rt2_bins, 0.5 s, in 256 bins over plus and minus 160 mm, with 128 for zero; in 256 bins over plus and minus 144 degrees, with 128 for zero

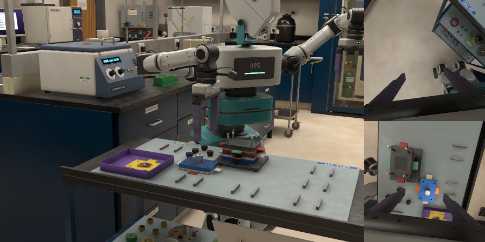R 488 -399 136, 0 1 -100, 65 -76 0, 128. L 336 355 256, 0 0 -100, 0 -100 0, 128. Base. Camera 1742 -1033 521, -89 39 -24, 40 92 1

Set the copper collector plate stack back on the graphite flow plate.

0 127 114 91 128 128 128 1 128 128 128 128 128 128 0 128 128 128
